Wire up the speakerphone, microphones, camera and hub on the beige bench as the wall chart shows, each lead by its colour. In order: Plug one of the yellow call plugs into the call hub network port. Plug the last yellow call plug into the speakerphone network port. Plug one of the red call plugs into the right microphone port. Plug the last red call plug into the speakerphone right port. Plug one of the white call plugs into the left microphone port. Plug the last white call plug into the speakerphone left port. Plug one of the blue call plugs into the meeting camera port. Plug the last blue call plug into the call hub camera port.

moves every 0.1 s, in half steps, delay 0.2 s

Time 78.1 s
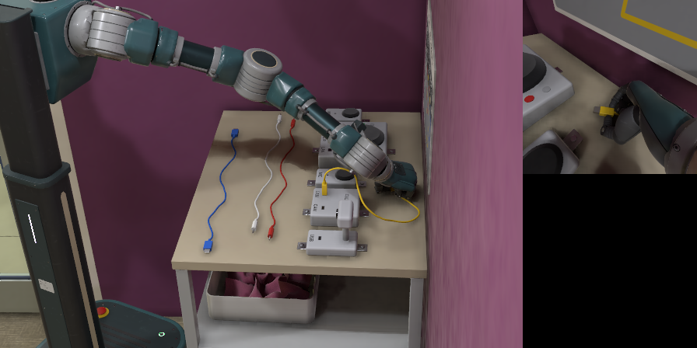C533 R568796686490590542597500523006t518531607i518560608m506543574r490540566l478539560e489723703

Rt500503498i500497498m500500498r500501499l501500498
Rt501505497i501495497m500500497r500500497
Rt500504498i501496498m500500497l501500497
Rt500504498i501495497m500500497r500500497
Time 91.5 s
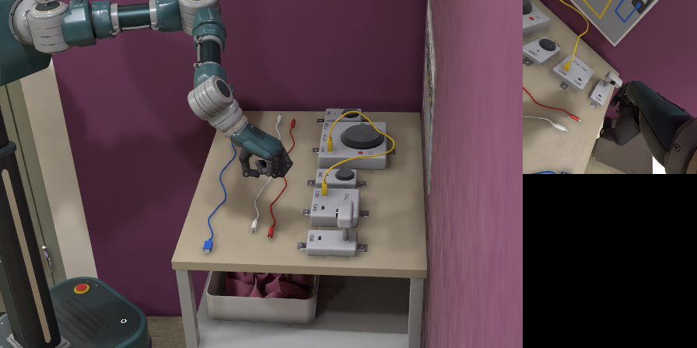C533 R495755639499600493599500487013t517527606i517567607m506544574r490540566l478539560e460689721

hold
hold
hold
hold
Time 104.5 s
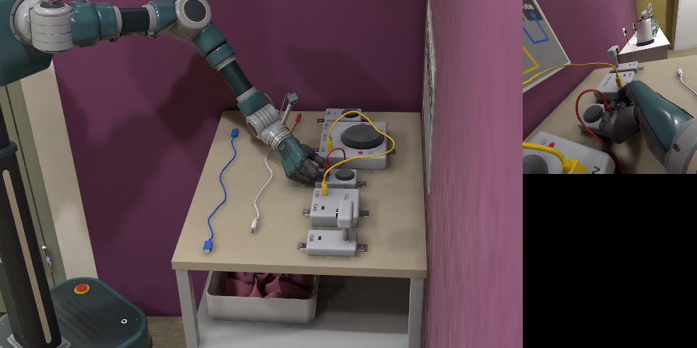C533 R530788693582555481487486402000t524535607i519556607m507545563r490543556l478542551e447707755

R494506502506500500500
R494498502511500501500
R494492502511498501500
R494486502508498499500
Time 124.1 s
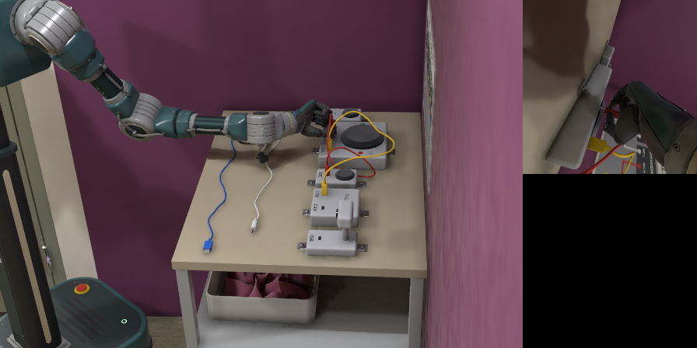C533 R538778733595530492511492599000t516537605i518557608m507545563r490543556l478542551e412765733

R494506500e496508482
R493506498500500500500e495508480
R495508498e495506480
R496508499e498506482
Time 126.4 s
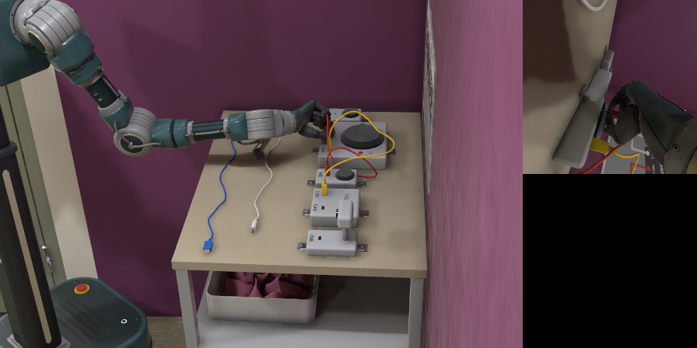C533 R536780733592540493511491599000t516536606i518558610m507545563r490543555l478542551e411768722

hold
R494510500503500501500
R494512500504500501500t503517490i504481487r500500501e495504487
R494512500t504521486i505478483
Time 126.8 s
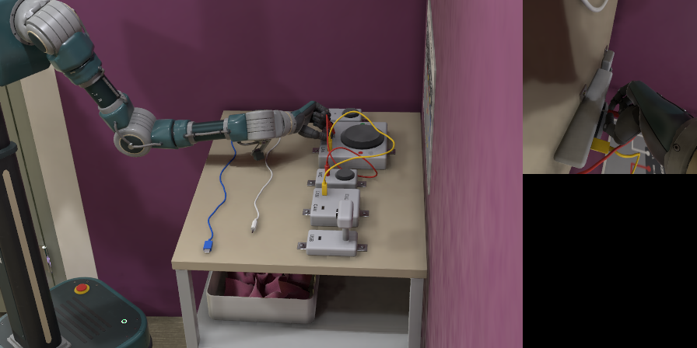C533 R536781733592540494511491599000t517536606i518558609m507545563r490543555l478542551e410768721

Rt504522486
R497504499497500497500i505477483
R502498499493500492500r499500500e497504484
hold
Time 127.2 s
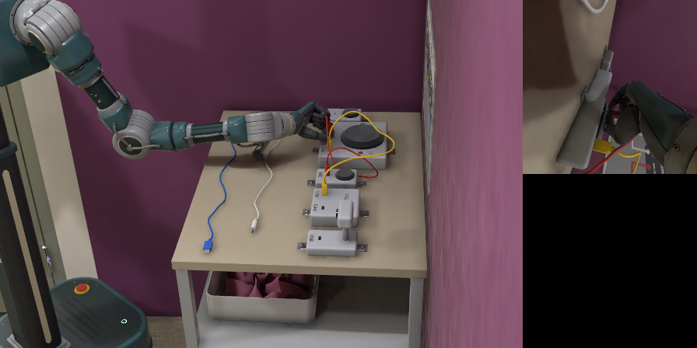C533 R536781733592539494511489599000t516537606i518558610m507545563r490543556l478542551e410769720

R499496498497500497500
hold
hold
R496498501
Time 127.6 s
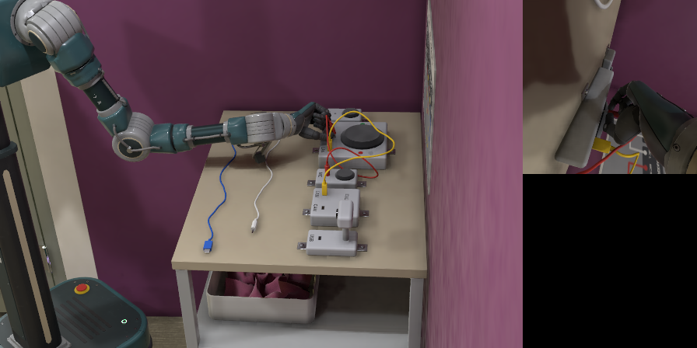C533 R537781733593536493511492599000t516536607i518557610m507545563r489543556l478542551e409769718

hold
R498500501
hold
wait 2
Rt504522485
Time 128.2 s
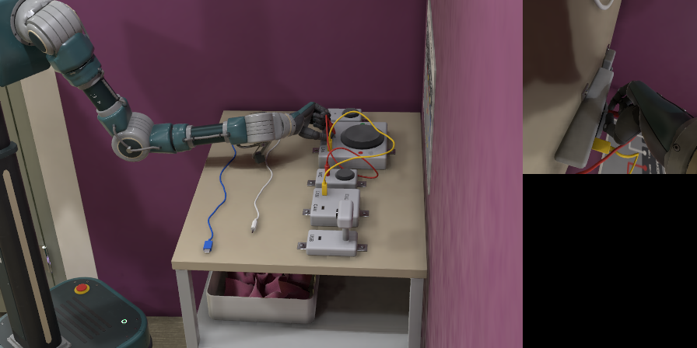C533 R537781733593535493511492599000t516536607i518557610m507545563r489543556l478542551e409769718

Rt503517489i504482487m500500502r500500501l500499501
R498500501t502505497i501495494m500499506r500500504l501499504e501500485
Rt501495500i499506498m500499510r500499506l500499505e501500485
Rt501492501i499508498m499499509l500499503
Rt501491502i499508500r500499503l500500502
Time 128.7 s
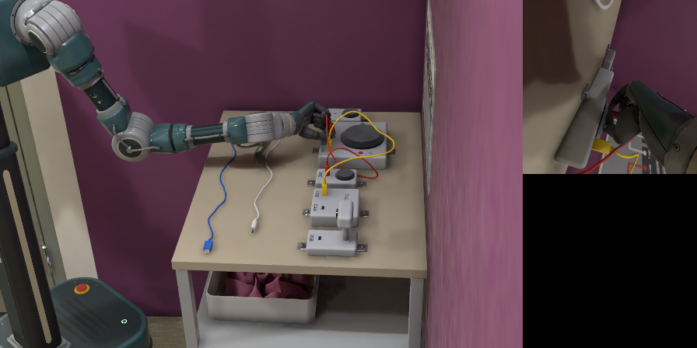C533 R537781733593535493511492599000t516536606i518557610m507544565r490542558l478541553e409769717

Rt500496500i499503500r500500502l500500502
Rt500500499r500500502
Ri500499500r500500502
Rl501500501
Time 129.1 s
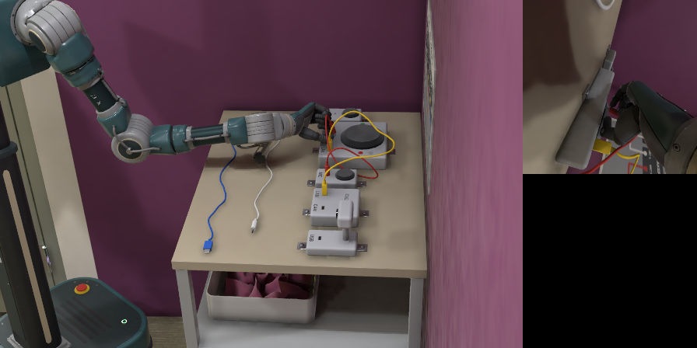C533 R537781733593536493511492599011t518528607i517566608m506543574r490542563l478540557e409769716

Rr500499501
hold
Rr500499501l500499501
hold
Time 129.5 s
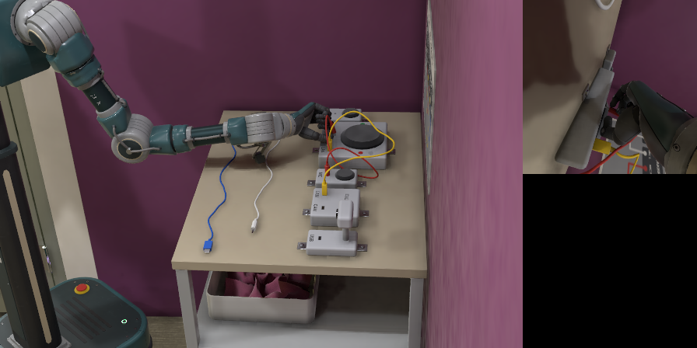C533 R537781733593536493511492599010t518529606i517565608m506543574r490541565l478540559e409769716

hold
Rl501500500
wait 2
R498490501497500503500
R498482501493500509500
R498476501489500512500
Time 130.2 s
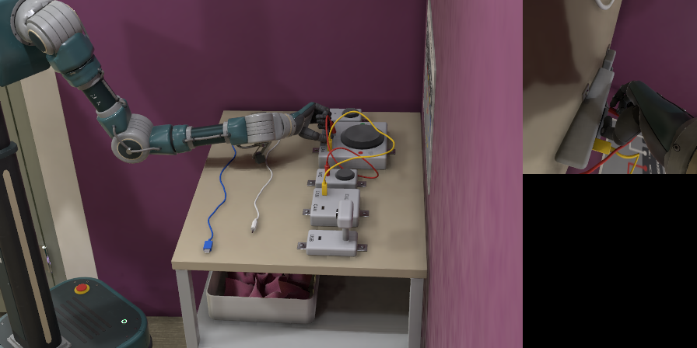C533 R537781733593536493511492599010t518529606i517565608m506543574r490540566l479539559e409769716

R496478501491500510500
R496486501494500506500
hold
hold
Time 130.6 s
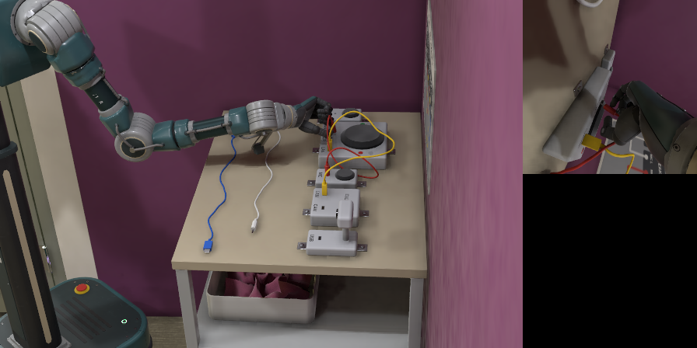C533 R537778733591541490511498599010t518529606i517565608m506543574r490540566l479539559e411768716

hold
Rt500505500i501495500
hold
Ri501495500
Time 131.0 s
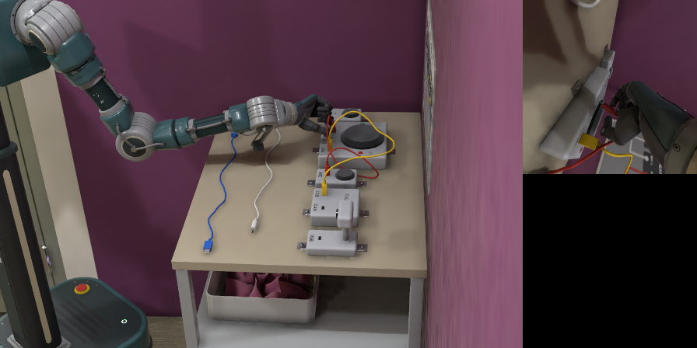C533 R537777733590542490511500599010t518529606i517565608m506543574r490540566l479539559e412768716

Ri500497500
Rt501504497i501493496m500500499r500500499l500500499
Rt501512493i502486492m501500497r500500497l500500497
Rt502518489i504480487
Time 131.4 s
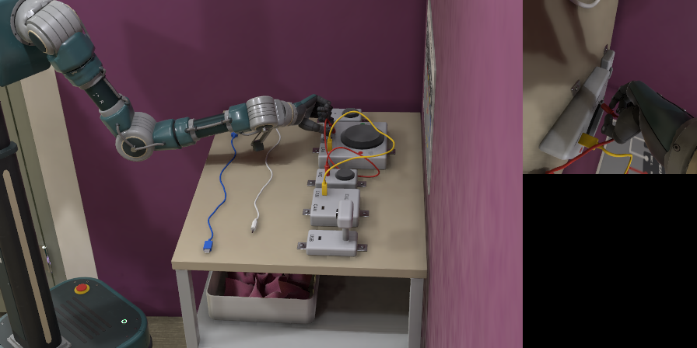C533 R537777733590542490511500599004t517533607i518561609m506543574r490540566l479539559e412768716

Rt502518490i504481488m500500497r500500497l501500497
Ri504483489m500500497r500500497
Rt502519490i504482489m500500497l501501498
Rt502520488i504481487m500500497r500500497l500501498
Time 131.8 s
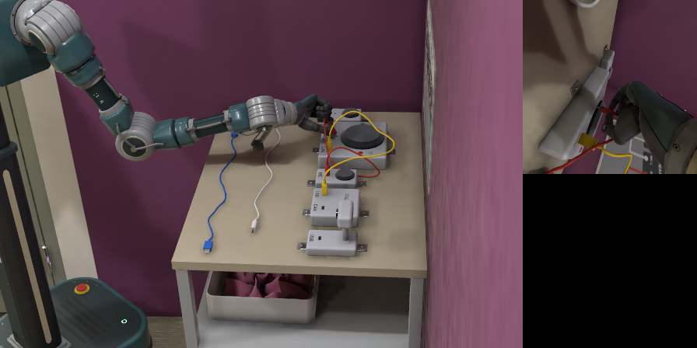C533 R536777734590542490511500599000t518535605i519557607m506544572r490540563l479539556e412768717

Ri504480487m500500497l500500498
Rr500501497l500500498
R497504499502500499500
R497510499506500500500t503521487m500500497r500501498l500501498
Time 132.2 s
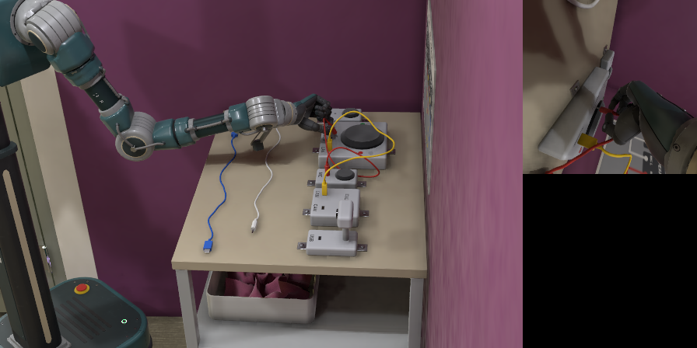C533 R536777734590542490511500599001t518536605i519557608m506545571r490540559l479540553e412768717

R497514497508500499500
R499520496508500499500
R499524498508500499500i504479485m500500497r500502499l500501500
R499528498509500501500
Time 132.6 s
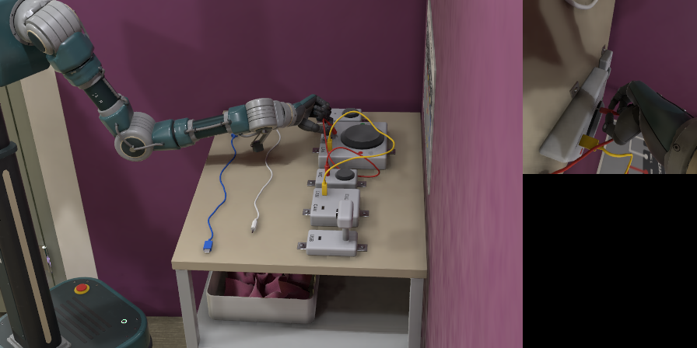C533 R536777734591542492511495599001t517536605i519557608m506546570r490541557l478541551e411768716

R499530498509500501500
R499520498508500499500m500500497
R500522500506500500500
hold
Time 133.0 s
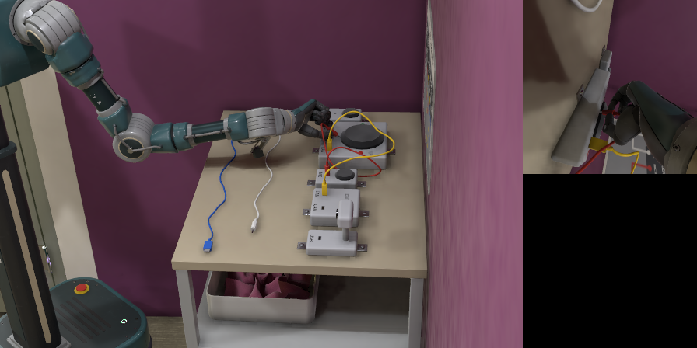C533 R536780733591541495511488599002t516535606i519557608m506547567r490543556l478542551e410769716

Rt503517490i503486491m500499498
hold
Rt500500503i500499503m500497509r500497510l501497509
Rt500502502i500498502
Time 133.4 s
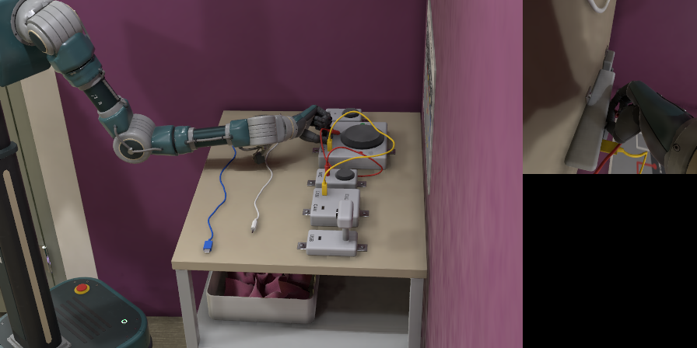C533 R537783733591542496511486598000t518541604i520550605m506546564r490543556l478542551e410769716

Rt500503501i500497500m500499508
Rt500505500
R492494501t501506499
R485490501t501507498i501496498
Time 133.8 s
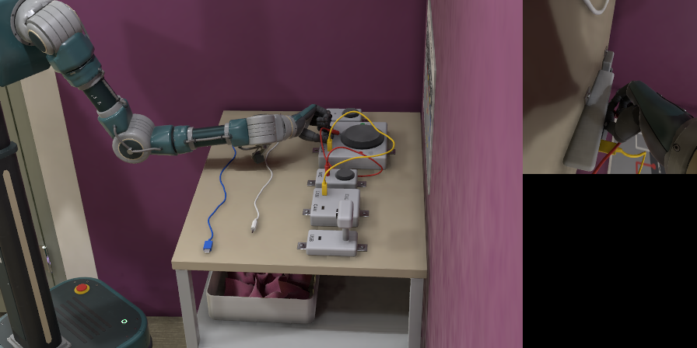C533 R536783733591542496511486598000t517540608i519551608m506543574r490540566l479539560e410769716

R477488502t502509493i502492494m500500499r500501499l500500499
R471490502t503513490i503488491m500500498r500500498l500500498e478510484
R465490504t502506495i501495494r500500499e471512472
R461490505t501493499i499508499m500500501l501500500e469512464
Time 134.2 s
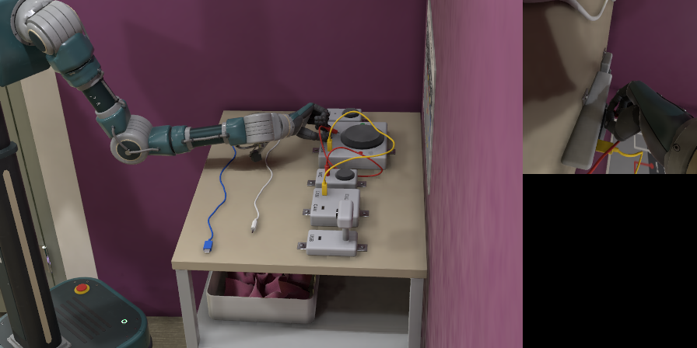C533 R533781734591542496511486598000t517542607i519551608m506544574r490540565l479539559e406771715

R458490506t500486500i498517500r500500502l500500501e466512463
R457488504t500484501i498517501e465510461
R457484504t500488502e467506461
R460480506t500494500e471504459
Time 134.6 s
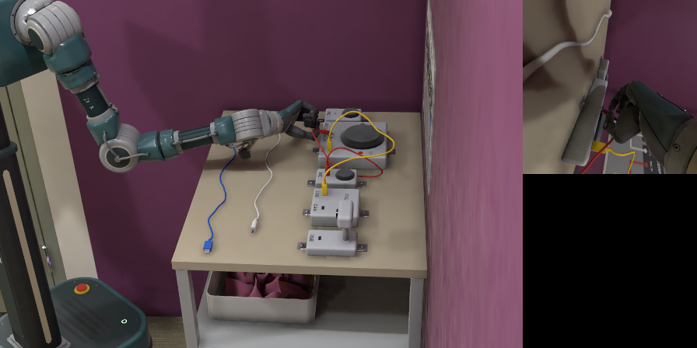C533 R525780735591542496511486598006t517533606i518563607m507544574r490540566l479539559e399773707

R466478505e479502458
R473476503e487498462
R484484501e494498477
Re499498490
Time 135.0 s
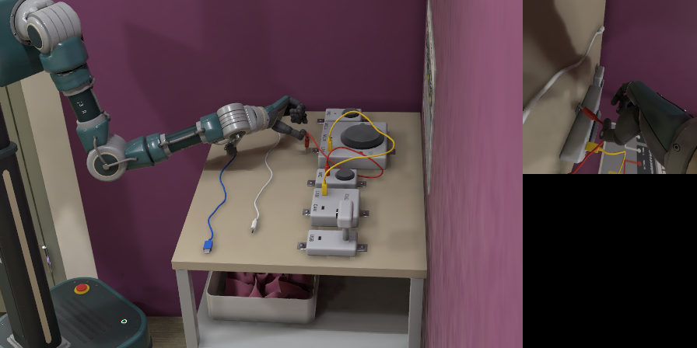C533 R518776736591542496511486598018t517524607i517570607m507544574r490540566l478539559e394774700

hold
hold
hold
hold
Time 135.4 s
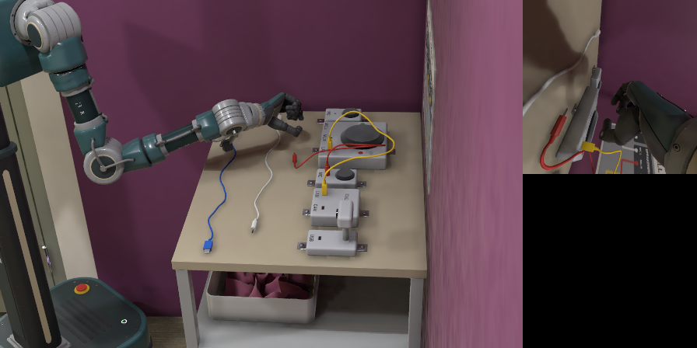C533 R517775736591542496511486598018t517524606i517570607m507544574r490540566l478539559e394773699

hold
hold
hold
hold
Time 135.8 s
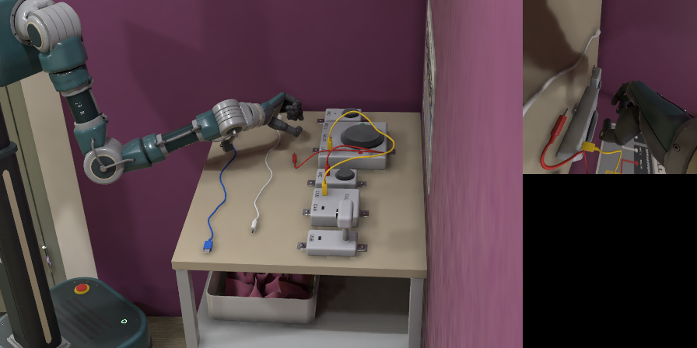C533 R517775736591542496511486598018t517524606i517570607m507544574r490540566l478539559e394773698

R497492499506508504500t500502500i500499500
R497488497510514509500t500505499i500496499m500500499r500500499e501502516
R495486493516522516500t500502500i500498500m499500500r499500500e501502516
R496488489520528521500t500503499i500496499r500500499e502502518
R495490487526534525500t501509497i502491497m500500497r500500497l501501498e503502528
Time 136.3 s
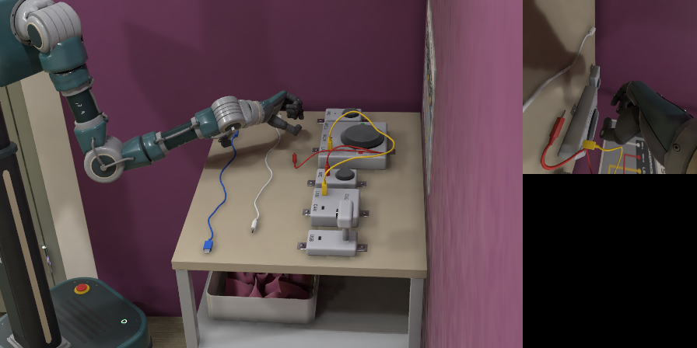C533 R517774735587548491521481596013t517527606i517567607m506544574r490540566l478539559e393774701

R492494484526536527500t500499500i500499500m500500501r500501500l501500500e505502532
R492496482527538529500t500497501r500500501l500500501e507500533
R492496482527538529500i499505502m500500502e514498529
R494496483529538528500e518496521
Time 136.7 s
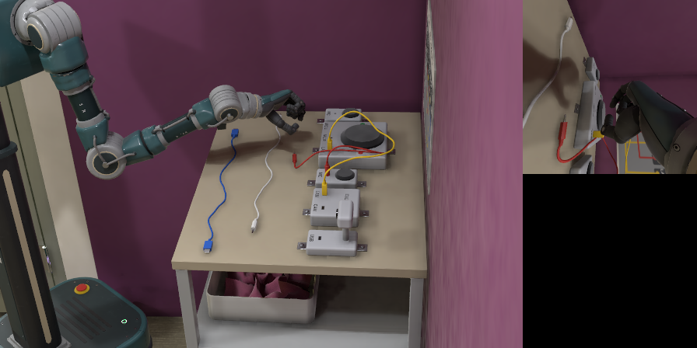C533 R515773731572566481548471583010t517529605i518565607m506543574r490540565l479539559e394774708

R494500483529538528500e520496514
R493500481527538529500e524494509
R492502482527538529500e525492500
R492502482526540527500e529492492
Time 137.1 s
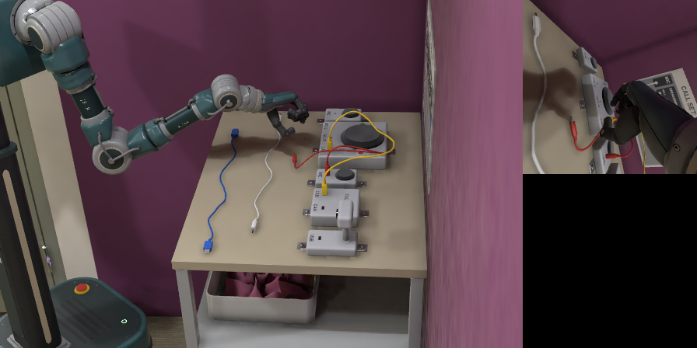C533 R514774727551584480574470560013t517527606i517567608m506543574r490540566l478539560e398773711

R493504481526538527500e530490488
R493508481529538528500e532490495
R493510481529538528500e531490515
R492514484527538529500e528490533
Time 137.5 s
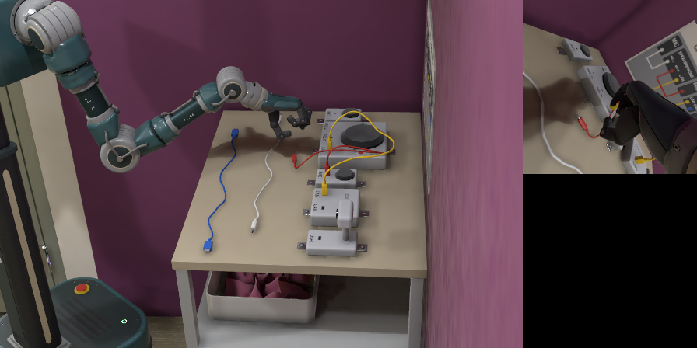C533 R512776723528595487592477532013t517527606i517567608m506543574r490540566l478539560e403772710

R493518486526536527500e526488521
R494520487523532524500e523490498
R494522487519526519500e518492496
R495524493513518513500
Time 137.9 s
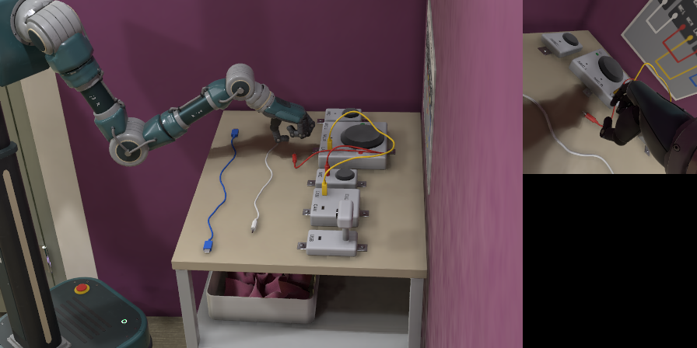C533 R510780721507600501600493504013t517527606i517567608m506543574r490540566l478539560e408770713

R495522498507512508500
R497512499
R497504499
hold
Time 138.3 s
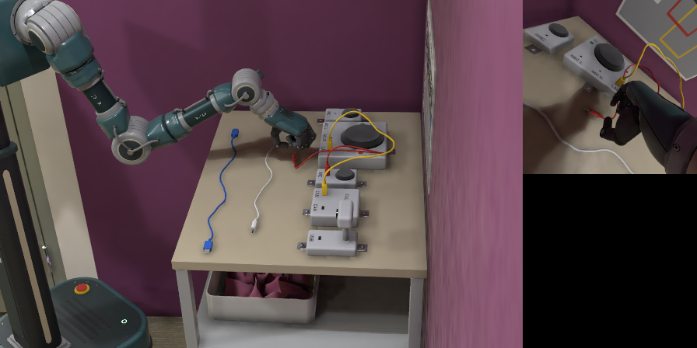C533 R509785720500600507600500494013t517527606i517567608m506543574r490540566l478539560e409769714

hold
R498510505
R499524511500498500500
R500538513503494501500
R499542511503492501500
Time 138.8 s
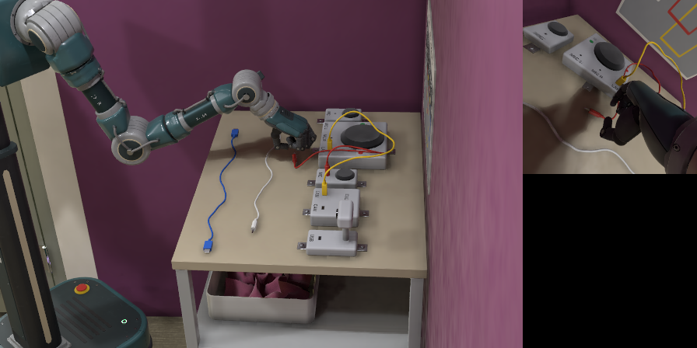C533 R510785720501600507600500494013t517527606i517567608m506543574r490540566l478539560e409769714

R500540506502494499500
R498532505
R498522501
R498514501e499502484
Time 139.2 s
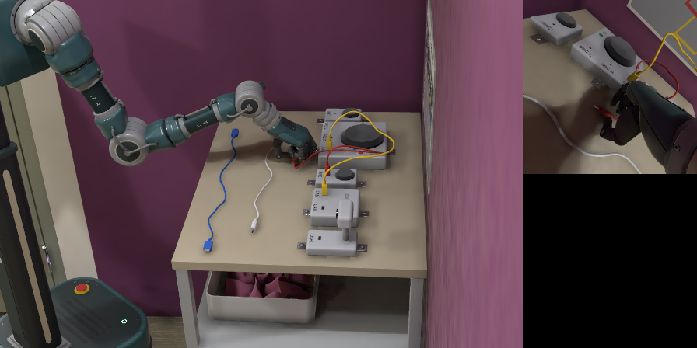C533 R510794722499600508600501499013t517527606i517567608m506543574r490540566l478539560e407770714

Ri500500501
Rt500500501
hold
hold
